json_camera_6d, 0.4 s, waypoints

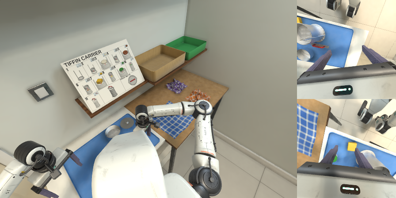R -20 254 855, 6 72 69, -54 60 -59, 70. L -363 358 612, 5 72 69, -40 65 -65, 128. Base. Camera 900, -5 -73 -69
{"right": {"position": [-0.020, 0.254, 0.855], "rotation": [0.840, 0.338, -0.425, -0.540, 0.602, -0.588], "gripper": 0.070}, "left": {"position": [-0.363, 0.358, 0.612], "rotation": [0.916, 0.238, -0.323, -0.398, 0.647, -0.650], "gripper": 0.128}, "base": [0.000, 0.000, 0.000]}

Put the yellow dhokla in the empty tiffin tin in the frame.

{"right": {"position": [-0.047, 0.311, 0.884], "rotation": [0.850, 0.332, -0.408, -0.524, 0.604, -0.601], "gripper": 0.071}, "left": {"position": [-0.363, 0.358, 0.612], "rotation": [0.916, 0.238, -0.324, -0.398, 0.647, -0.650], "gripper": 0.128}, "base": [0.000, 0.000, 0.000]}
